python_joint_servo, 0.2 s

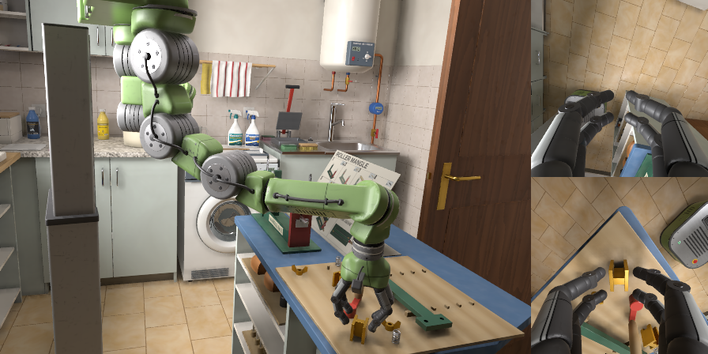R joints 51 5 50 39 149 117 -42, 410 -545 58, 10 9 -99, -68 74 0, 38, tips 19 -27 147, 18 27 147, -18 27 147, -18 -27 147. L joints 58 0 72 40 121 146 -111, 326 596 197, 0 0 -100, 99 11 0, 16, tips 18 16 147, 18 -16 147, -18 -16 147, -18 16 147. Torso joints 788. Base. Camera -118 -1154 524, 42 88 -23, 91 -42 6
right.servo_j([0.885, 0.087, 0.873, 0.688, 2.598, 2.034, -0.726])
right.gripper.move(0.038)
right.move_thumb(0.019, -0.027, 0.147)
right.move_index(0.018, 0.027, 0.147)
right.move_middle(-0.018, 0.027, 0.147)
right.move_ring(-0.018, -0.027, 0.147)
left.servo_j([1.021, -0.003, 1.256, 0.702, 2.117, 2.551, -1.933])
left.gripper.move(0.016)
left.move_thumb(0.018, 0.016, 0.147)
left.move_index(0.018, -0.016, 0.147)
left.move_middle(-0.018, -0.016, 0.147)
left.move_ring(-0.018, 0.016, 0.147)
torso.move(0.788)
base.move(0.000, 0.000, 0.000)

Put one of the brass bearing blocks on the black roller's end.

right.servo_j([0.886, 0.095, 0.841, 0.687, 2.619, 1.997, -0.708])
right.gripper.move(0.027)
right.move_thumb(0.019, -0.020, 0.147)
right.move_index(0.018, 0.022, 0.147)
right.move_middle(-0.018, 0.021, 0.147)
right.move_ring(-0.018, -0.020, 0.147)
left.move_index(0.018, -0.015, 0.147)
